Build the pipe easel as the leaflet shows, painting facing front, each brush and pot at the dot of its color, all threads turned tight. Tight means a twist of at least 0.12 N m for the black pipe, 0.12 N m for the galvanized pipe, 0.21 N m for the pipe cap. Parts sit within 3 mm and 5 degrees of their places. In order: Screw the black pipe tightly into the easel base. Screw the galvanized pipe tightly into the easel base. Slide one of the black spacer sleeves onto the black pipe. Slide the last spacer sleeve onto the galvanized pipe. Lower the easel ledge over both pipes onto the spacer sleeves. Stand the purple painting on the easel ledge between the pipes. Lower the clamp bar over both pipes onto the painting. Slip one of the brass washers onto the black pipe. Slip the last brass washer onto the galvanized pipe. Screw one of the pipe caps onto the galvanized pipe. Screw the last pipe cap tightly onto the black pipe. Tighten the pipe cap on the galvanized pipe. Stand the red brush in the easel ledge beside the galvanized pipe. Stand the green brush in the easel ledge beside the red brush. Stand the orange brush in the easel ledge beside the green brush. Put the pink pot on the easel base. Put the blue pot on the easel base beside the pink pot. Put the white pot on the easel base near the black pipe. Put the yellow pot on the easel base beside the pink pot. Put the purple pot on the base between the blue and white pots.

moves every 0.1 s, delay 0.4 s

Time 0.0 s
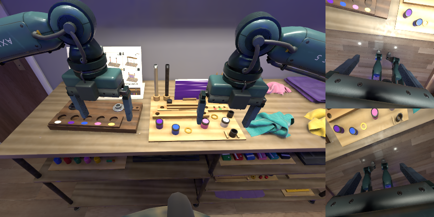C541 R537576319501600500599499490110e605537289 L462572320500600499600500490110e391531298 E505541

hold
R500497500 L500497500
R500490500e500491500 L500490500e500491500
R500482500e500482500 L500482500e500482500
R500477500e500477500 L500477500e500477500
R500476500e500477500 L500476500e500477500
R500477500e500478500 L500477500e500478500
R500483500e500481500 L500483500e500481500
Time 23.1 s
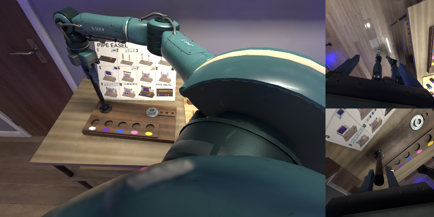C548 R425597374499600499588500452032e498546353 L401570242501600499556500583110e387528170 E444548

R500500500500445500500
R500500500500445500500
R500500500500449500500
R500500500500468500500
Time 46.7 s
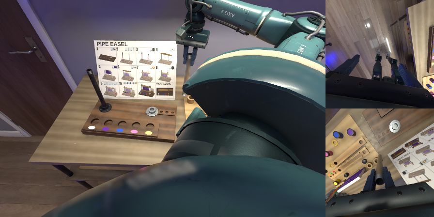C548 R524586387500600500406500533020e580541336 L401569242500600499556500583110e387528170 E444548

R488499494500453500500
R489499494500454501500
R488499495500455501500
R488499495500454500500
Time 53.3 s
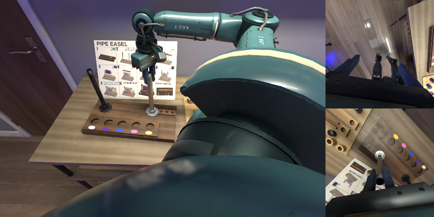C548 R484595368500600500426500432020e558542351 L401569242501600499556500583110e387527170 E444548

R500500500499554500500
R500500500500554500500
R500500500500554500500
R500500500500554500500
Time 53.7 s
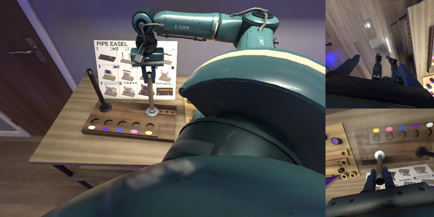C548 R484595368500600500400500508020e559543351 L401569242501600499556500583110e387527170 E444548

R500500500500555500500
R500500500500551500500
R500500500500531500500
hold
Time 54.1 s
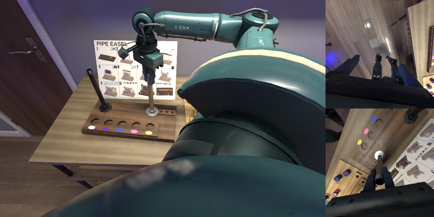C548 R484595368500600500438500578020e559543351 L401569242501600499556500583110e387527170 E444548

hold
hold
R500500500500500500512
hold
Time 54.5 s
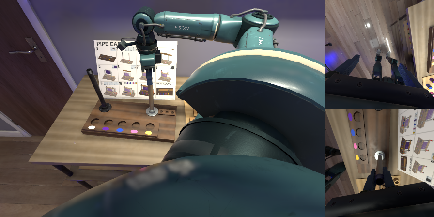C548 R484595368500600500492500600020e559543351 L401569242501600499556500583110e387527170 E444548

hold
hold
hold
hold
R500500500500477500500
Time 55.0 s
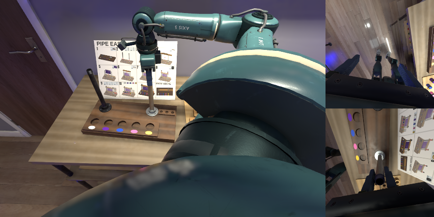C548 R484595368500600500492500600031e559543351 L401569242501600499556500583110e387527170 E444548

R500500500500454500500
R500500500500447500500e500497501
R500500500500446501500
R500500500500445501500
R500501499500446500500
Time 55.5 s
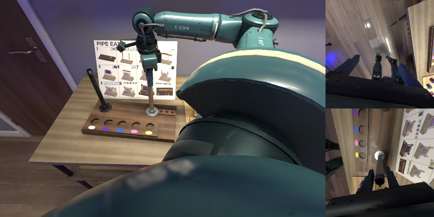C548 R484595368500600500469500595032e559543351 L401569242501600499556500583110e387527170 E444548

R500500499500447500500
R500500500500446500500
R501500500501446500500
R500500500501446500500
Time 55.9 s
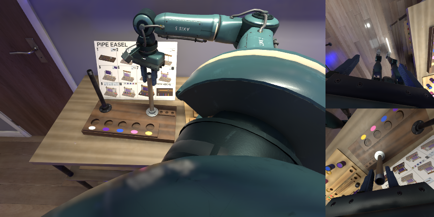C548 R484596368499600500409499542032e559543351 L401570242500600499556500583110e387527170 E444548

R500500500500446500500
R500500500500445500500
R501500501500446500500
R501500501500446500500
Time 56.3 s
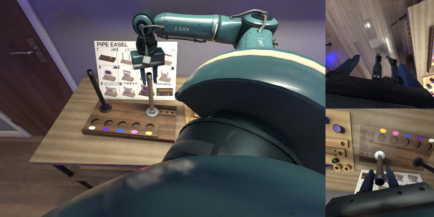C548 R484596368500600500407500462032e559544351 L401569242501600499556500583110e387527170 E444548

R500500500500446500500
R500500500500446500500
R500500500500446501500
R500500501500446501500e501496500 Le501500500
